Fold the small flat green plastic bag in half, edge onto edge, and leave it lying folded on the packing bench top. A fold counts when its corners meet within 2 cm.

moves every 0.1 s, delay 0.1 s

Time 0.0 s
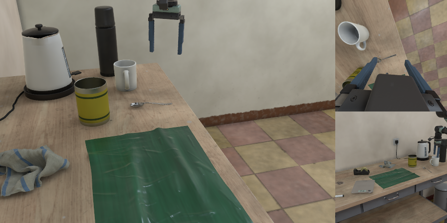C528 R496580510496600497597503477080e573523518

hold
R500501498500498501500
R500502495501496502496
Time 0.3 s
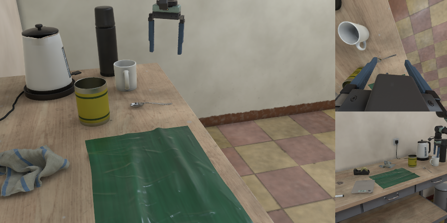C528 R496580510496600497597503478080e573523518

R499504492503492503500
R499505488503489505496
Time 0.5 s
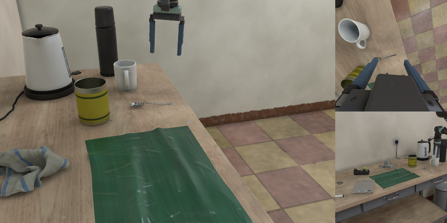C528 R496581509494600498598505482076e574524518

R499506486504487506500
R499507484505485506497
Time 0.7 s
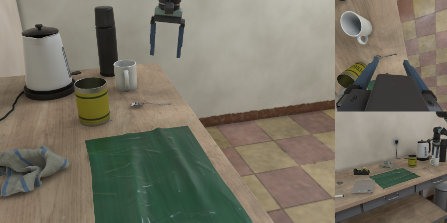C528 R496582506490600500599510491072e575525518

R499507483504485507500
R498507482504484507496e510502500
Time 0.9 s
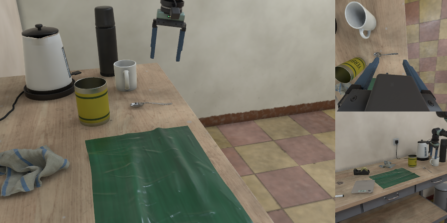C528 R495584502485599503599515504069e577526517

R498506482505484507500e508500501
R499506482505484507497e509500501
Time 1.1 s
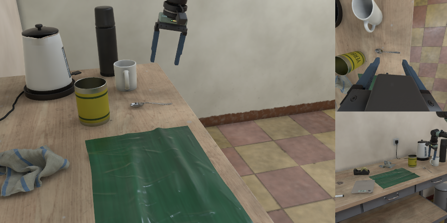C528 R495585498479598504597520517065e580527517

R499506482504484507500
R499506482504485507496
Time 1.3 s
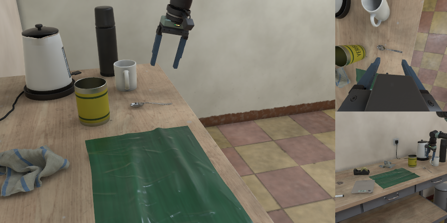C528 R494587494473596505593524529062e582527517

R499506481504485507500
R499506481504484507497
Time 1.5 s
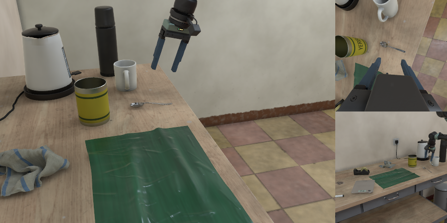C528 R494588490468594505587528541058e584527517

R498505481505484506500
R498505481505484506496
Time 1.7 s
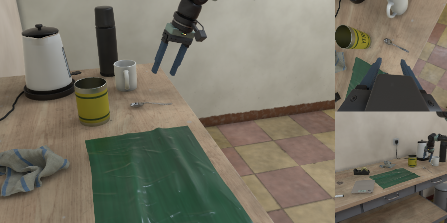C528 R494589486462593504580530552055e585527517

R499506481504484507500
R499506482504484507497
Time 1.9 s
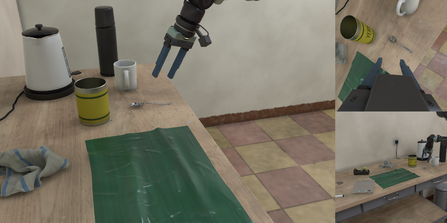C528 R493590482457590502571532563051e585527517

R499506481504484507500
R499506480504484507496
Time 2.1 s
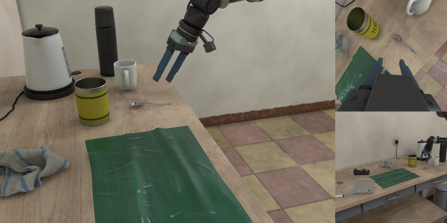C528 R493592478452588500561533572048e586526518

R500506481505485507500e498496504
R500507481505484507497
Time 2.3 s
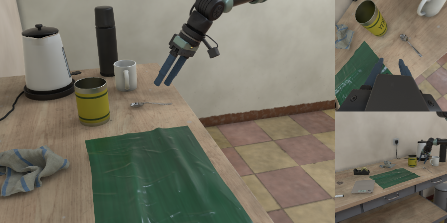C528 R493593473448585497550533580044e586526518

R499508481504484507500
R499508482504484507496
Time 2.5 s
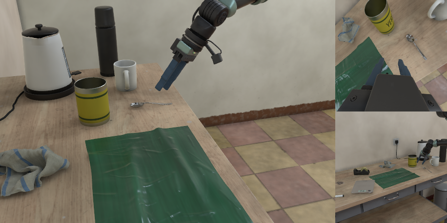C528 R492595469444582494537532587041e585525519

R500509482505484507500
R500510482505484507497
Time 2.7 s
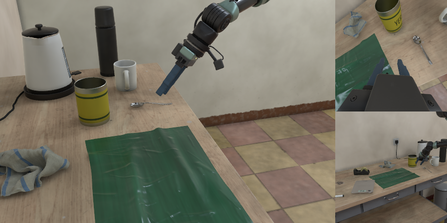C528 R492597465440580489525531592037e585524519

R499511483504485507500
R499512485504485507496
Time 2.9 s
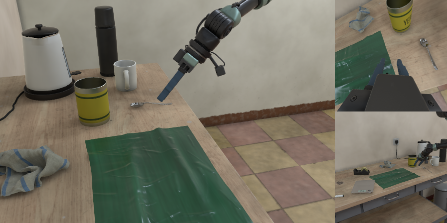C528 R492599461438577485511528595034e584525519

R500514486504484507500
R500515488504484507500
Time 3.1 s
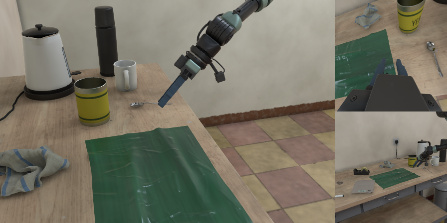C528 R492602458436574480499525597030e583525519

R500516490504486506500
R501517492504488505500
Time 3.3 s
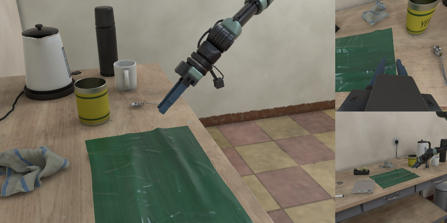C528 R492605455435571475486521597030e582525518

R501518494503491503500
R500519497501496501497
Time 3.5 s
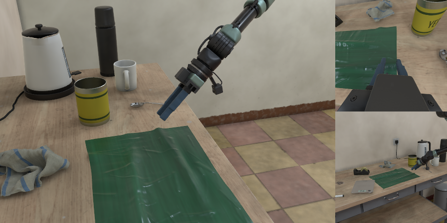C528 R492609453435570471477518596030e581526517

R500514499500500500497
R500506500500501500497
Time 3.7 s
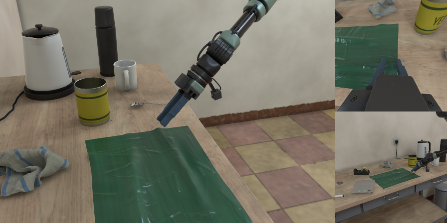C528 R492613453435570470475518595027e580528516

hold
hold
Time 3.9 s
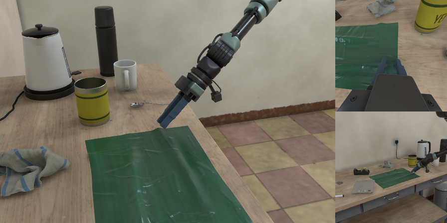C528 R492614453435570470475517595027e580529514

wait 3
R498500502
R497501504
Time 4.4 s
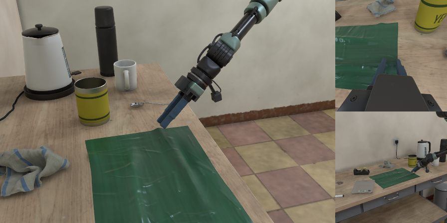C528 R492614453435570470475517595027e580529514

R497502504
R497502504
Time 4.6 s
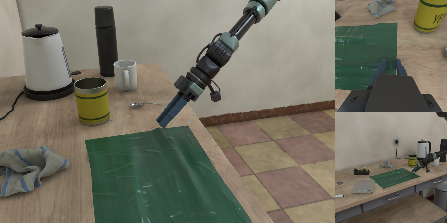C528 R491614454435570470476518595027e580529515

R497502504
R498504502
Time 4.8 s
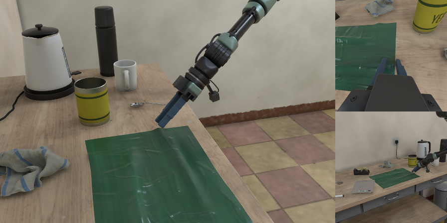C528 R490615455435570470476517595027e579529515

R500505500
R500504500
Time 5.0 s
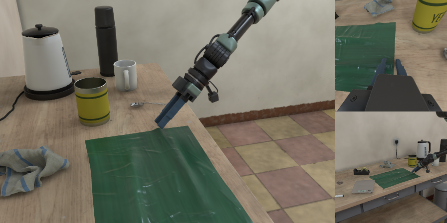C528 R490616455435570470476518595027e579529515

R500504500
R500504500
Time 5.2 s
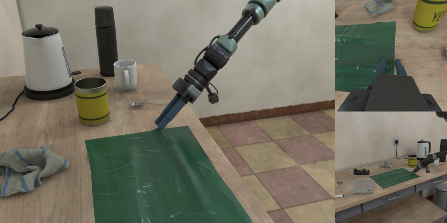C528 R490617455435570470475518595027e579529514

R500504500
R500504500
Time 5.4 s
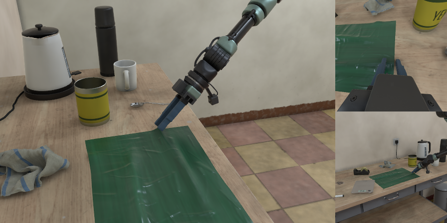C528 R490618455435570470475517595027e579530513

R500504500
R500500500
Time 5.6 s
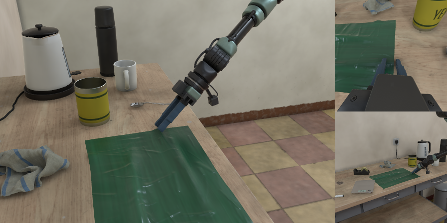C528 R490618455435570471475517595027e579530513

hold
hold
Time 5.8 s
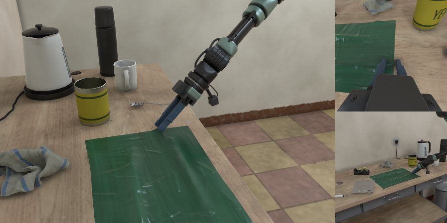C528 R490618455435570471476517595027e580530513

hold
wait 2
R501500497
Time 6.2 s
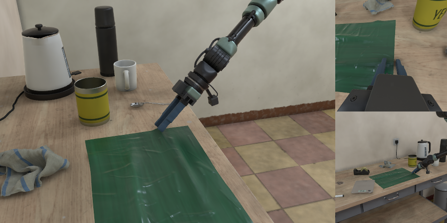C528 R490618455435570471476517595027e579530513

R502501495
R502501494501500501500
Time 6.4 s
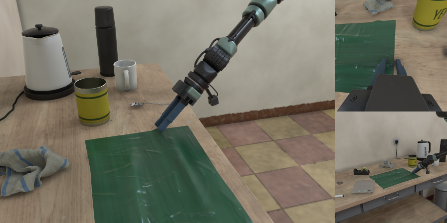C528 R490618455435570471476517595027e579531513

R502501494502499501491
R501502497503499500500
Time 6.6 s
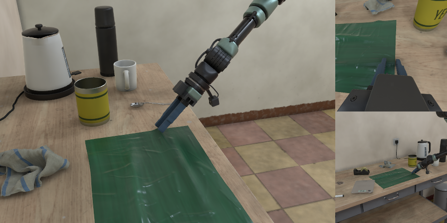C528 R490618454434570471476516596027e580531512

R499502500503500501490
R499502501503500501491
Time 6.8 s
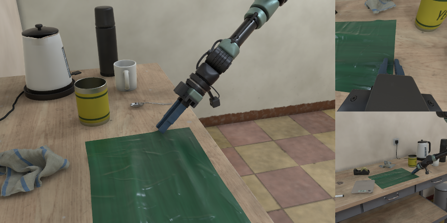C528 R491618453434570472475514596018e580532511

R499501501503500501493
R499501501503500501500
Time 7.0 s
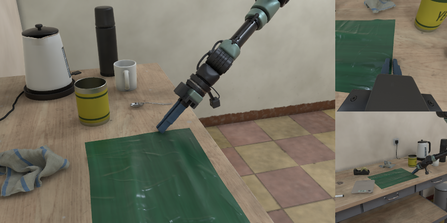C528 R491619453434570474475512596009e581533511

R500502502503500500495
hold
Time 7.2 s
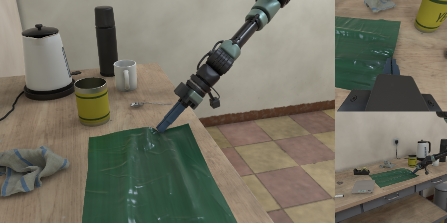C528 R490619453433570475474509596002e581533510

hold
hold
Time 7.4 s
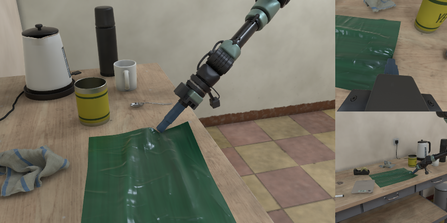C528 R490619453433570476474508596000e581533510

hold
hold
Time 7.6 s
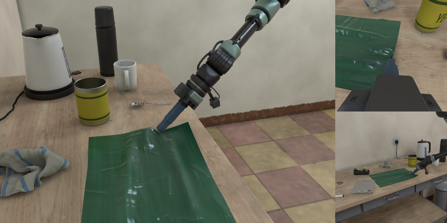C528 R490619453433570476474508596000e581533510

hold
R500496501
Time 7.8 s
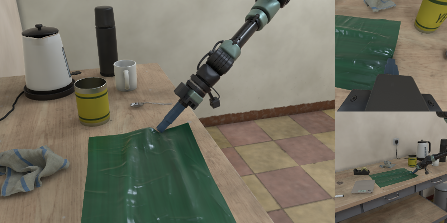C528 R490619453433570476474508596000e581533510

R499490501499501500514
R495486500495501499500
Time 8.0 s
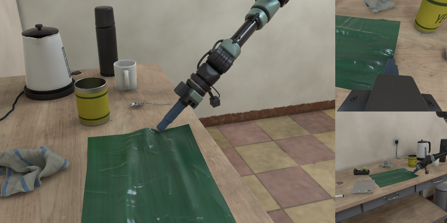C528 R490618453433571476475508596000e581533511

R491486500492500498528
R493491499494500498500
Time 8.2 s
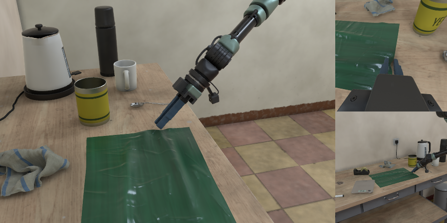C528 R489614454434570473475513596020e580531512

hold
hold
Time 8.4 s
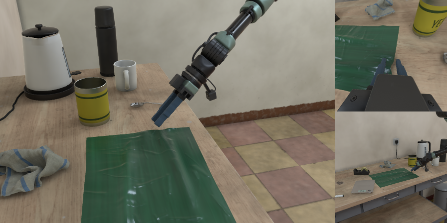C528 R488613453435570471476517596028e578529514

R500500500
hold
hold
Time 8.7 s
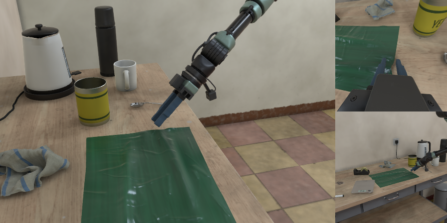C528 R488613453435570471476517596028e578529514

R504506498500505500500
R508511496500509500500
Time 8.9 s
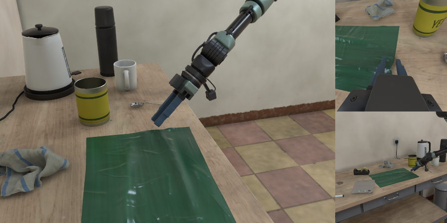C528 R488613453434570472477517596028e578529514

R506511496
R502509497500502500500
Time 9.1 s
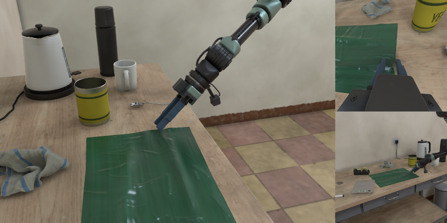C528 R490616452432570476483517597028e582533510

R500507498
R500505498
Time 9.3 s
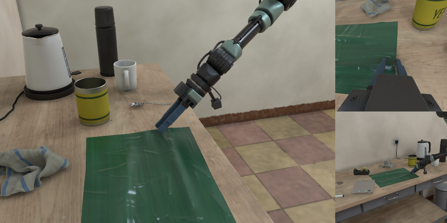C528 R490618452432570477484517597028e583535508

R501502497
R501502496
